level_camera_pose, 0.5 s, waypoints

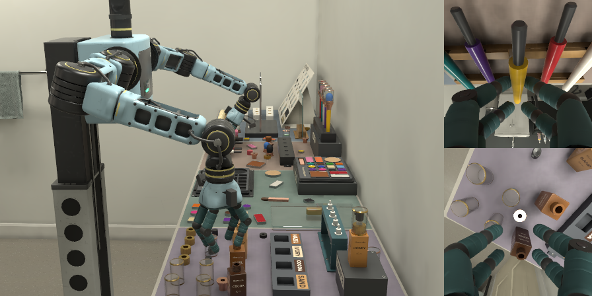R -8 484 1014, 1 100 -1, 86 0 51, 36, tips 19 -26 131, 19 27 131, -19 27 131, -19 -27 131. L -9 545 2121, -55 83 7, -11 0 -99, 12, tips 19 14 131, 19 -15 131, -19 -12 130, -19 12 130. Base. Camera 1424, 0 27 96, 100 2 0
R498621503501600499586500551036t500500500i500500500m500500500r500500500 L498636780445583507489500401012t500500500i500500500m500500500r500500500 B500500500

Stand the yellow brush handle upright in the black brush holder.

L505629773479597508470501405010t500499500i500501500
